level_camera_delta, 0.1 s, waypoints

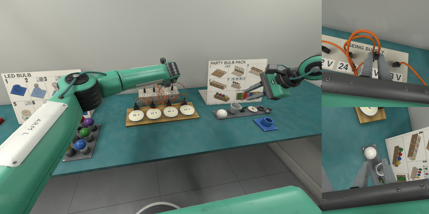R 396 313 422, -31 84 46, 0 -48 88, 28. L 17 401 660, -15 72 68, 98 1 21, 11. Base. Camera 539, 0 68 73, 100 0 0

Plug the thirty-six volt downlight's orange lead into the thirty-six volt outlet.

R500500500501500499500 L500507500500500500489 B500500500
